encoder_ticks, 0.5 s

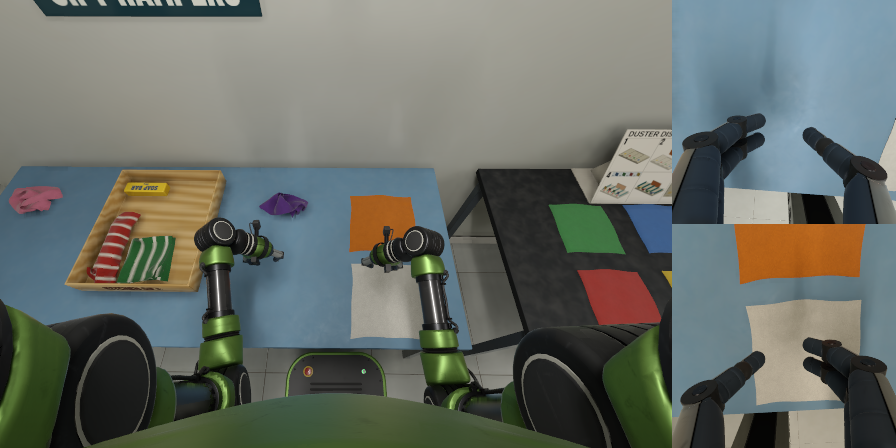R joints -2 -11 110 39 -90 92, 422 -142 163, 15 0 -99, 1 -100 1, 40, tips 0 -29 146, 12 28 146, -12 28 147. L joints 12 -7 106 42 -98 82, 443 218 162, 14 -1 -99, 1 -100 1, 40, tips 0 29 146, 12 -28 147, -12 -28 147. Torso joints 801. Base. Head 0 60. Camera 99 -4 989, 49 0 -87, 0 -100 0
2023,1922,3302,2495,1028,3090,40,0,-29,146,12,28,146,-12,28,147,2188,1971,3253,2523,930,2982,40,0,29,146,12,-28,147,-12,-28,147,801,0,0,2048,2047,2734

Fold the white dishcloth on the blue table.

2019,1923,3302,2493,1029,3093,40,0,-29,145,12,27,146,-12,28,147,2191,1972,3251,2524,928,2980,39,0,29,146,12,-27,147,-12,-27,147,801,-3,-47,2048,2047,2733
